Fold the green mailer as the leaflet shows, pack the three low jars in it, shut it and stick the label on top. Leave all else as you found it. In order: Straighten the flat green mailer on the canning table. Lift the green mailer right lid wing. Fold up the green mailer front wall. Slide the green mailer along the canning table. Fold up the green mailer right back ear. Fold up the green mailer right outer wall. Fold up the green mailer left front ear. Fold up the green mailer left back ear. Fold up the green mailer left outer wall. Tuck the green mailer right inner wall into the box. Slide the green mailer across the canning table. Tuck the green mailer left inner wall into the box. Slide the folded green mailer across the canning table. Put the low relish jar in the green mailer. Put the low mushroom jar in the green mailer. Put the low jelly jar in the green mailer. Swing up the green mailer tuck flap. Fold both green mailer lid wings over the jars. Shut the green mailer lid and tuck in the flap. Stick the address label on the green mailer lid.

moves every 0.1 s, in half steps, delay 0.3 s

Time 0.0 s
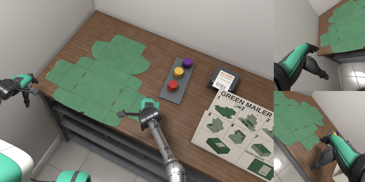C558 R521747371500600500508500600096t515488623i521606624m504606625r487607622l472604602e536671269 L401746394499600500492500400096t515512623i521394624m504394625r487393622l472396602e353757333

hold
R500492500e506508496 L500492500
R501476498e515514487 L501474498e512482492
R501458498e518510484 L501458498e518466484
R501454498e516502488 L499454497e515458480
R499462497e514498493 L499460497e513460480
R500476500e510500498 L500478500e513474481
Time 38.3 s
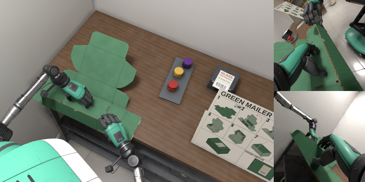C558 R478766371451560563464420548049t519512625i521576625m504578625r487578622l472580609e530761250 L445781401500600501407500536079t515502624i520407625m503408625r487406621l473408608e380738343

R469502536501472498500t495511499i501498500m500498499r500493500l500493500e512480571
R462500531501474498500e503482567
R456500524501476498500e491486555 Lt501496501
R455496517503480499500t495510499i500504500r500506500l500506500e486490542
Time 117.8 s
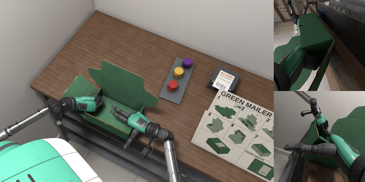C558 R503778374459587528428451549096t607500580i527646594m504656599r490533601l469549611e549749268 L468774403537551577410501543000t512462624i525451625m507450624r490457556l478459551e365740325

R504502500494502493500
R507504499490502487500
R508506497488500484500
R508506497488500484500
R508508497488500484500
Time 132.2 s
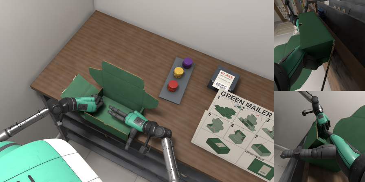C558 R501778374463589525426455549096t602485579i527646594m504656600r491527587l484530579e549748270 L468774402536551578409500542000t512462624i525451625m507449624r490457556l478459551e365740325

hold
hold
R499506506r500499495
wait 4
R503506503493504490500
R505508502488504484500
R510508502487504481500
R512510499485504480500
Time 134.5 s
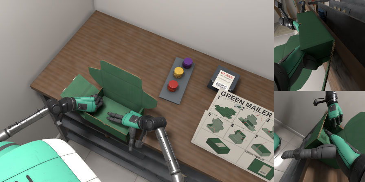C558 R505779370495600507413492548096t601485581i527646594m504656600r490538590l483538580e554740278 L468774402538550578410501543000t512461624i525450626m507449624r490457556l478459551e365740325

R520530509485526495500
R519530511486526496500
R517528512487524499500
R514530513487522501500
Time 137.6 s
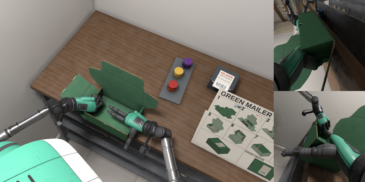C558 R500778374463589525426455549096t603488579i527646594m504656600r491528584l484532576e549748270 L468774403536550578409500542000t512462624i525451625m507449624r490457556l478459551e365740325

R512512499482506481500
R513512499481506479500
R516514498479508478500t501500498
R519514497479510478500
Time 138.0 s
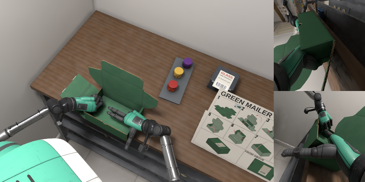C558 R501778373472594520421466550096t603488581i527646594m504656600r491531586l484534577e551746272 L468774403537550578409500542000t512462624i525451625m507449624r490457556l478459551e365740325

R521516498477512477500
R522516499477512477500e515478520
R524518500476514476500
R527520499475516473500
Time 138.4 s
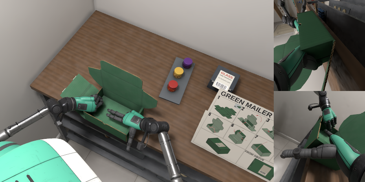C558 R502779372481597514417477550096t603486579i527646594m504656600r491534587l483535578e553744274 L468774403537550578410501543000t512462624i525450625m507449624r490457556l478459551e365740325

R529522500475518473500
R528524501477520477500
R529526504478524480500
R526528505480524485500
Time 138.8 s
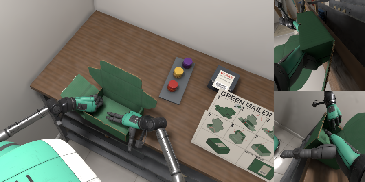C558 R504779370494600507413491548096t602485579i527646594m504656600r490537587l483538578e555740278 L468774403538550578410501543000t512462624i525450626m507449624r490457556l478459551e365740325

R525530509483526488500
R522532510486526492500
R519530511489526495500
R517530512491524496500
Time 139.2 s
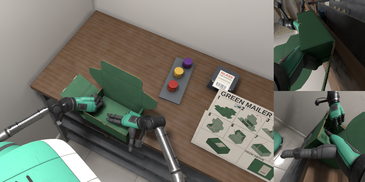C558 R504780369495600506412493548096t602485579i527646594m504656600r490538587l483538578e555740278 L468774402538550578410501543000t512462624i525450625m507449624r490457556l478459551e365740325

R516530514491522496500
R517530512487522494500
hold
hold
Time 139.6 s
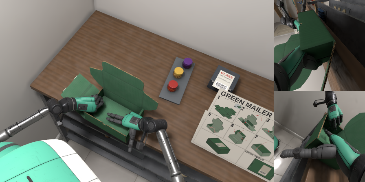C558 R504781370489599510413486548096t603486578i527646594m504656600r490536587l483537577e554741277 L469774402537550578410500543000t512461624i525451625m507449624r490457556l478459551e366740325

R516530514490522498500
R512530516496522505500
R510528517499522508500
R507530518500520509500
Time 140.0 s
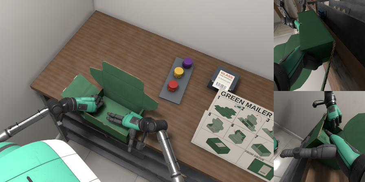C558 R503781370486598512414482548096t604486577i527646594m504656600r491535587l483536577e554742276 L469774402537550578410500543000t512462624i525451625m507449624r490457556l478459551e366740325

R506530520501516512500
R505532519502514510500
R506532516498514505500
hold
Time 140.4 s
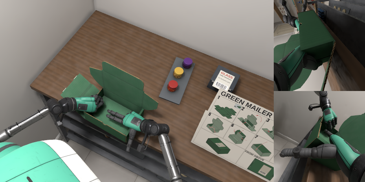C558 R502780372476595519418470549096t605487576i527646594m504656600r491532586l484534576e553745273 L468774402537550578410500543000t512462624i525451625m507449624r490457556l478459551e366740325

hold
R504532511497510503500
R500530509499510506500
R498530505500510509500
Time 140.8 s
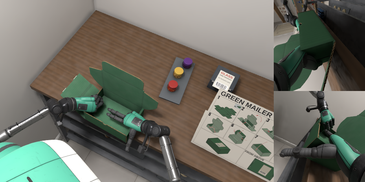C558 R501779373474594522420466549096t605487576i527646594m504656600r491531585l485533576e552746272 L468774402537550578409500543000t512462624i525451625m507449624r490457556l478459551e366740325

R496530505502510510500
R495532502501510507500
R495536502500510504500
R495538502
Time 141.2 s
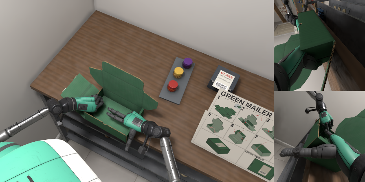C558 R501779373469592525422460548096t605487576i527646594m504656600r491529584l485532575e551747270 L468774403537550578409500543000t512462624i525451625m507449624r490457556l478459551e365740325

R496540500498508504500
R496542500
hold
hold
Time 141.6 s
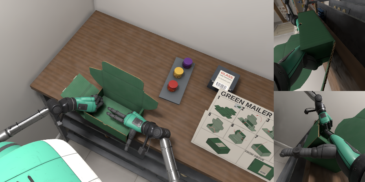C558 R500779373468591526422459548096t605487576i527646594m504656600r491528584l484532575e551747270 L468774403537550578409500543000t512462624i525451625m507449624r490457556l478459551e365740325

R496534498496510500500
R498528499494510499500
R499522497493510497500
R502518496490510493500
R505518498487508490500
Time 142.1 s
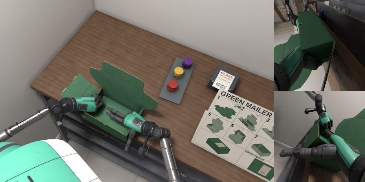C558 R501779373469592525422461548096t604486577i527646594m504656600r491529584l484532575e551747270 L468774403537550578410500543000t512462624i525451625m507449624r490457556l478459551e365740325

R510518498484508486500
R511518494481510483500t501502500
R513518495478510481500t501502499
R517520497476510481500
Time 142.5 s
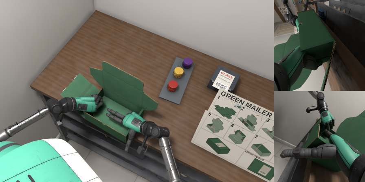C558 R501780372474594521420467549096t603486578i527646594m504656600r491530585l484533576e553746271 L468774403537550578410500543000t512462624i525451625m507449624r490457556l478459551e365740325

R519520495476512481500t502501498
R519522497479512484500t502503500
R518524499480514487500
R517528501
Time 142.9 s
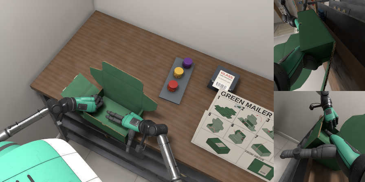C558 R502780370483597516417477550096t603484577i527646594m504656600r491534586l484535577e554744273 L468774402538550578410500543000t512461624i525451625m507449624r490457556l478459551e365740325

R516530503
R516534503483518495500
R516536503
R516538503
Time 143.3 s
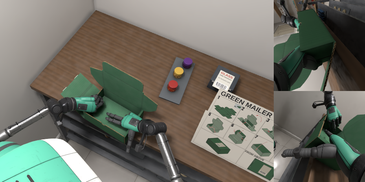C558 R502781370487598514415482549096t602487581i527646594m504656600r491535586l484536576e554743274 L469774402538550578410500544000t512461624i525451625m507448624r490457556l478459551e365740325

hold
hold
R515540500
R513544499483518495500
R513546499
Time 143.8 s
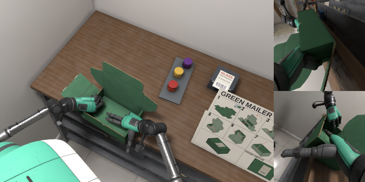C558 R502781370487598514415481549096t603487579i527646594m504656600r491535586l484536576e554743274 L469774402538550578410500544000t512461624i525451625m507449624r490457556l478459551e365740325

R512550499484518497500
R512550499486518498500
R510552498486518498500
R509552500488518501500
R506552501489518504500
R506550501491516505500
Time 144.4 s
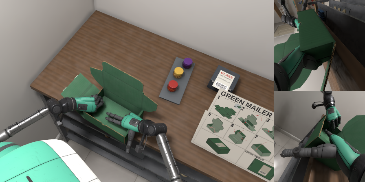C558 R502781370485598515415479549096t603487579i527646594m504656600r491534585l484536576e554743273 L469774402538550578410500544000t512461624i525451625m507449624r490457556l478459551e366740325

R506550501493516506500
R508552501
R509552500488516501500
hold
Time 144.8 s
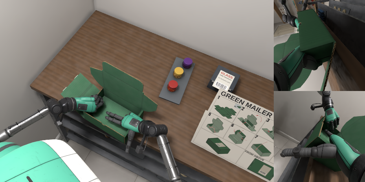C558 R501781370481597518416475548096t604487578i527646594m504656600r491532585l484534575e553744272 L469774402538550578410500544000t512461624i525451625m507449624r490457556l478459551e366740325

hold
R506546501491516505500 L497520503
R505540502494516508500 L498518504
R503534503498514510500
R503528503500514511500 L498516504
R502522505500514511500 L501516503
